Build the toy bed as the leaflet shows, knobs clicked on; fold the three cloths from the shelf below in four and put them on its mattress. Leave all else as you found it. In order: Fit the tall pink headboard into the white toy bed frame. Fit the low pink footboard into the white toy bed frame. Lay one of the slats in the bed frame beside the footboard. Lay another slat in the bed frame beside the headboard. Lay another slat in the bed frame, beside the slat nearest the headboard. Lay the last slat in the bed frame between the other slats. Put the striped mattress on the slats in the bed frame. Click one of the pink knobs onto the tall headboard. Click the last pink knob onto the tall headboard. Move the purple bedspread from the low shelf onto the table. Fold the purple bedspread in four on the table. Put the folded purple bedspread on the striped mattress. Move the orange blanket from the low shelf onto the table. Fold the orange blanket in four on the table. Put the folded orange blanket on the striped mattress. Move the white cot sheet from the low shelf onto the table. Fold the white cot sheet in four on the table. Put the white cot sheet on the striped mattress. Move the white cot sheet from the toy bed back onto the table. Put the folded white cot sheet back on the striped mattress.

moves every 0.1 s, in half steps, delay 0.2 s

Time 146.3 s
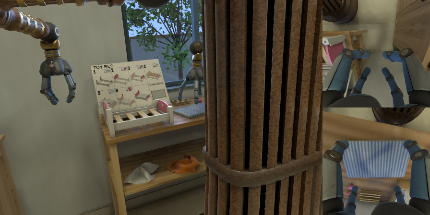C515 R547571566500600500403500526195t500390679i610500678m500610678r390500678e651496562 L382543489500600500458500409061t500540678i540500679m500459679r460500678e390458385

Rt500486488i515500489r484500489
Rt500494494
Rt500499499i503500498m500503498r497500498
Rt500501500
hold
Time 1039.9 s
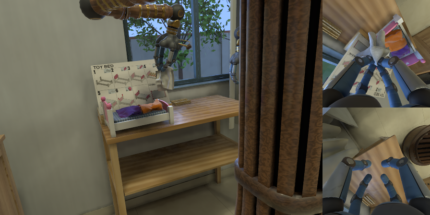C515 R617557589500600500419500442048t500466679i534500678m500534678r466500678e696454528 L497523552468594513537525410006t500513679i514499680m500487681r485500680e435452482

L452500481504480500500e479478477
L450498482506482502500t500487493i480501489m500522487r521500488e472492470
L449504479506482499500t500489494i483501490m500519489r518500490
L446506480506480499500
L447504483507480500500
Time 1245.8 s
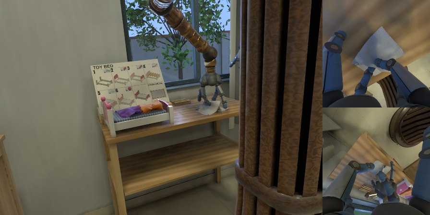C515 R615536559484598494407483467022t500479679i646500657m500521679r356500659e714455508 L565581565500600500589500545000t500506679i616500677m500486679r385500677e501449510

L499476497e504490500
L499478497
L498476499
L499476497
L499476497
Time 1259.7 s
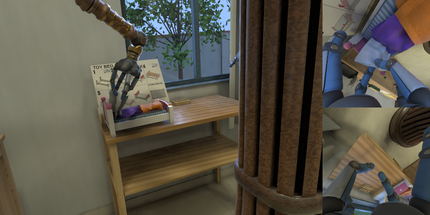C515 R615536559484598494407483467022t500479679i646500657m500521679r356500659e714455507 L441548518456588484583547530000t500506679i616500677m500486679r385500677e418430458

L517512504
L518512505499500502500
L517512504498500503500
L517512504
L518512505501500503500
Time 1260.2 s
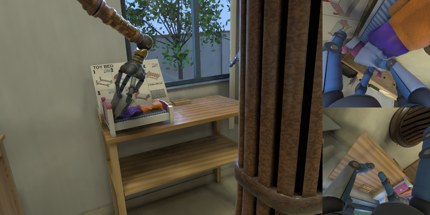C515 R615536559484598494407483467022t500479679i646500657m500521679r356500659e714455507 L446552520454587483582549529000t500506679i616500677m500486679r385500677e422433464

L518512505501500503500
L518512505
L518512505e517512522
L517512504
L518512505
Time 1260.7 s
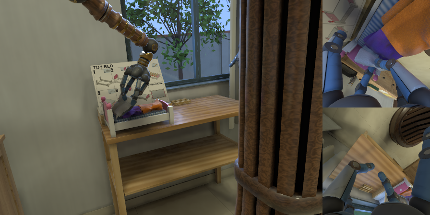C515 R615536559484598494407483467022t500479679i646500657m500521679r356500659e714455507 L451555521452586483581551529000t500506679i616500677m500486679r385500677e425437469

L518514502499500502500
L517512504
L518512505
L518512505
L518512505
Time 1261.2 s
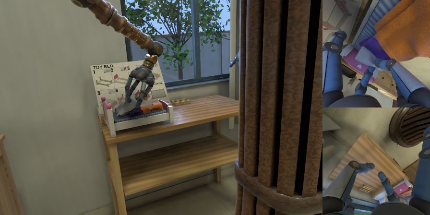C515 R615536559484598494407483467022t500479679i646500657m500521679r356500659e714455507 L456559523451585482580552529000t500506679i616500677m500486679r385500677e429441474

L517512504
L515510502e517510518
L512508503
L512506503
L511506502500500500500
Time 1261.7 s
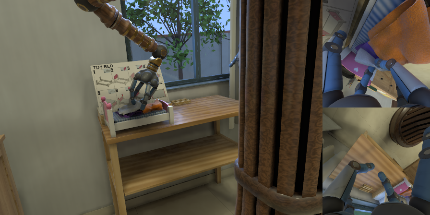C515 R615536559484598494407483467022t500479679i646500657m500521679r356500659e714455507 L460562525451585482580552529000t500506679i616500677m500486679r385500677e432444478

L507504500
L504502498
L501500498
hold
hold
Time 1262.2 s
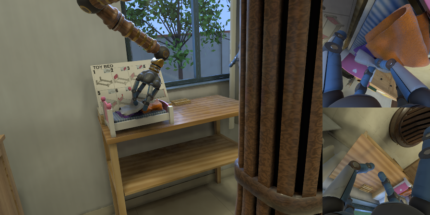C515 R615536559484598494407483467022t500479679i646500657m500521679r356500659e714455507 L463564526451585482580552529000t500506679i616500677m500486679r385500677e434445480

L499498497t500491495i503500499m500515492r497500499
L499496497t500501498i514500492m500505496r487500493
Lt500515502i517500490m500495499r475500485
L499496497t500514500i517500490m500491500
Lt500513500i515500489m500489502r486500490
Lt500505499i513500490r491500493
Lt500502500m500498500
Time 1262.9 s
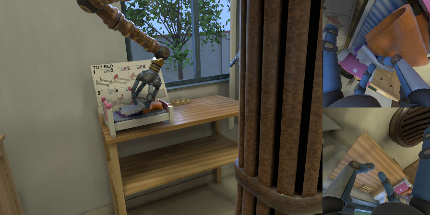C515 R615536559484598494407483467022t500479679i646500657m500521679r356500659e714455507 L463563526451585482580552529019t500519679i636500666m500481678r361500663e434445480

hold
L507496500
L514492504
L518488505
L518486505501500498500
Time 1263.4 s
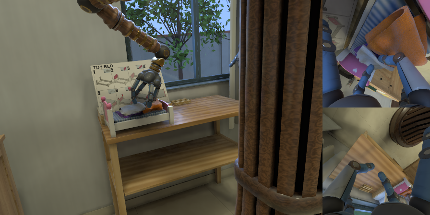C515 R615536559484598494407483467022t500479679i646500657m500521679r356500659e714455507 L464563526451585482580552529025t500523679i646500657m500478678r354500658e434445480

L518484505
L517484504502500497500
L515482502e505488503
L512480500500500496500
L514478500500500496500
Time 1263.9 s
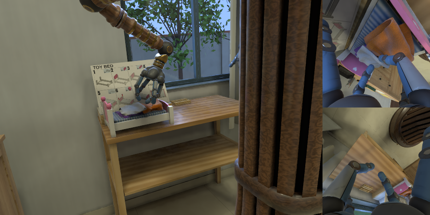C515 R615536559484598494407483467022t500479679i646500657m500521679r356500659e714455507 L469559528452586483581551529025t500523679i646500657m500478678r354500658e436444481

L512478500502500497500
L513478501502500497500
L512480500
L513478499500500496500
L513478499
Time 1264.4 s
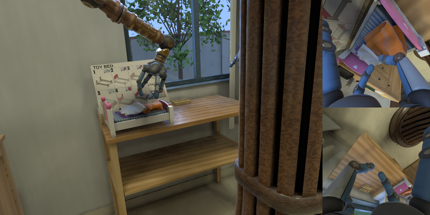C515 R615536559484598494407483467022t500479679i646500657m500521679r356500659e714455507 L473553529455588484583548530025t500523679i646500657m500478678r354500658e436441481

L511478498502500497500e501484498
L511478498502500497500
L511476498500500496500
L511476498500500496500
L510478499502500497500
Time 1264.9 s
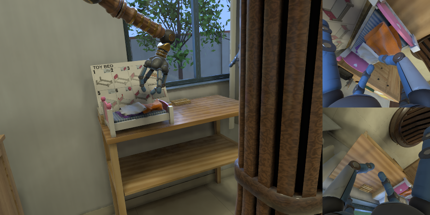C515 R615536559484598494407483467022t500479679i646500657m500521679r356500659e714455508 L477548529458590485584544530025t500523679i646500657m500478678r354500658e436437480

L511478498502500497500
L511476498500500496500
L509476496500498496500
L511478498502498497500
L511478498502500497500
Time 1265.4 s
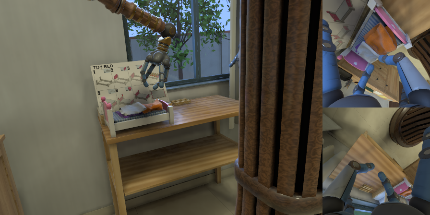C515 R615536559484598494407483467022t500479679i646500657m500521679r356500659e714455508 L481541529462591486586541530025t500523679i646500657m500478678r354500658e435434478

L508480498500500496500e503488499
L507484497
L506488499501500498500
L504492498
L502494497501500498500
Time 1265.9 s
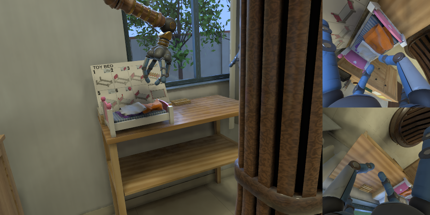C515 R615536559484598494407483467022t500479679i646500657m500521679r356500659e714455508 L483537529464592487587538531025t500523679i646500657m500478678r354500658e434431477

hold
hold
hold
L508494498t500506500m500494500
L519488500499500497500t500512500m500488500
L532482502502500494500t500516500m500484500
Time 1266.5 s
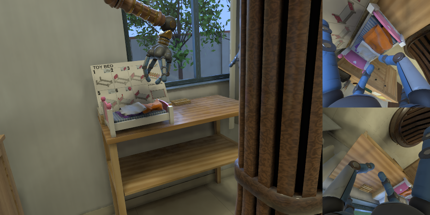C515 R615536559484598494407483467022t500479679i646500657m500521679r356500659e714455508 L484536529465593488587537531025t500523679i646500657m500478678r354500658e434430477

L542478501503500495500t500516500m500483501
L554472501504500493500e521490516
L562466504504500490500
L568464505502500489500
L567468503501500491500e529486521
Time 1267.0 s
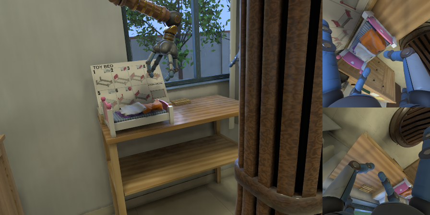C515 R615536559484598494407483467022t500479679i646500657m500521679r356500659e714455507 L494531530469594489589533532066t500543679i646500657m500458679r354500658e437428479

L560474503503500492500e546446520
L556478502503500492500e560416514
L559478500503500492500e566414511
L567480500504500490500e572422510
L570480502504500490500e572434510
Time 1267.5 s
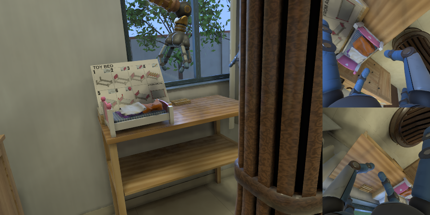C515 R615536560484598494407483467022t500479679i646500657m500521679r356500659e714455508 L511524532476597491591526532069t500545679i646500657m500456679r354500658e448417484

L572482503504500490500e569448511
L568484501504500490500e563460509
L558486502503500492500e551470506
L545488500502500494500e539482506
L533490497502500494500e525492506
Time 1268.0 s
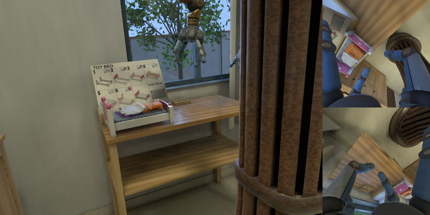C515 R615536560484598494407483467022t500479679i646500657m500521679r356500659e714455508 L532519533483598494593518533070t500545679i646500657m500456679r354500658e468399486

L518494497e514498504
L507496497
hold
hold
hold
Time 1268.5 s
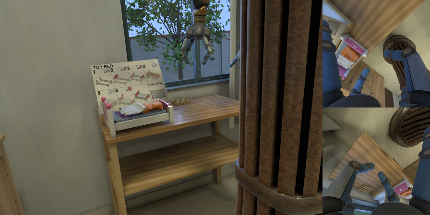C515 R615536559484598494407483467022t500479679i646500657m500521679r356500659e714455508 L540517534487599495593514533070t500545679i646500657m500456679r354500658e474395487

R499496497t500495500m500505500
R498492496t500489500m500511500
R498490496t500485500m500515500
R497488498t500483500m500517500
R497484498501500498500t500487500m500514500
R496482495t500492500
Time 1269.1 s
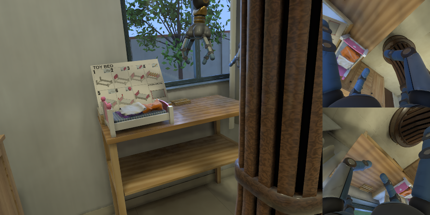C515 R615535559484598494407483467047t500466679i646500657m500533678r356500659e714454508 L540517534487599495593514533070t500545679i646500657m500456679r354500658e474395487

R496480495
R495480497
R497482498501500498500
R498482496
R496480495
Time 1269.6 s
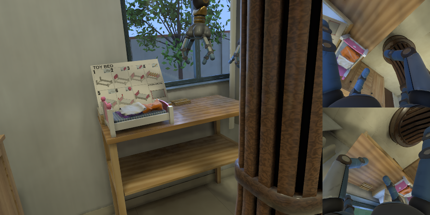C515 R614530559484599495407484466069t500455679i646500657m500544678r356500659e713452508 L540517534487599495593514533070t500545679i646500657m500456679r354500658e474395487

R496482495499500497500
R495482497
R495480497e497484505
R496480495
R496482495
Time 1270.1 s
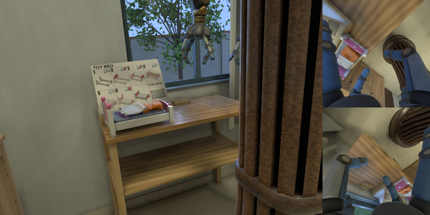C515 R613526559486599495407485467069t500455679i646500657m500544678r356500659e713449509 L540517534487599495593514533070t500545679i646500657m500456679r354500658e474395487

R495484497501500498500
R497486498
R498490496
R498492496
hold
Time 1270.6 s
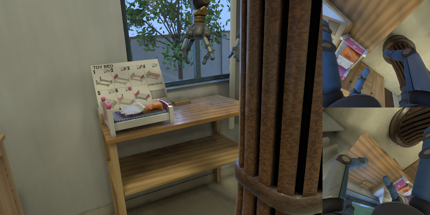C515 R613522559487599495407486466069t500455679i646500657m500544678r356500659e712445510 L540517534487599495593514533070t500545679i646500657m500456679r354500658e474395487

hold
hold
hold
hold
hold
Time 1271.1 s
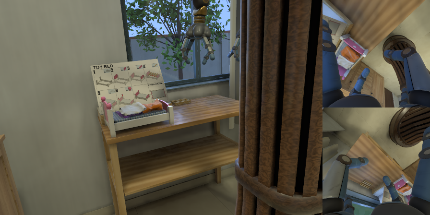C515 R613521559487599495407486466069t500455679i646500657m500544678r356500659e712445510 L540517534487599495593514533070t500545679i646500657m500456679r354500658e474395487

hold
hold
hold
hold
hold
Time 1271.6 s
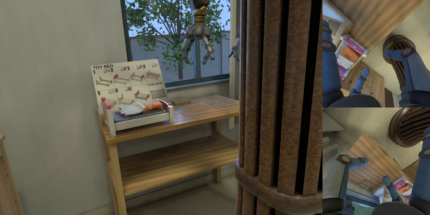C515 R612521559487599495407486466069t500455679i646500657m500544678r356500659e712445510 L540517534487599495593514533070t500545679i646500657m500456679r354500658e474395487

done
